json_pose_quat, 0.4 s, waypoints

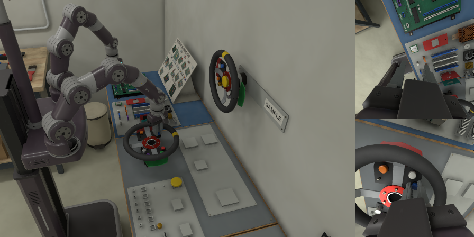R 489 -38 965, 0 1 -100, 92 39 1, 16. L 333 393 1063, 1 0 -100, 87 -50 1, 46. Base. Camera 247 -1178 1951, 23 76 -61, 96 -28 2
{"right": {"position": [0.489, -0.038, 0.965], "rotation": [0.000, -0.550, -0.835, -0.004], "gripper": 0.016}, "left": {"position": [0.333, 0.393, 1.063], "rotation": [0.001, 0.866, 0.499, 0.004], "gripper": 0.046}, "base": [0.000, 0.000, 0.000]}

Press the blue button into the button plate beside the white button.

{"right": {"position": [0.488, -0.038, 0.954], "rotation": [0.000, -0.550, -0.835, -0.003], "gripper": 0.000}}
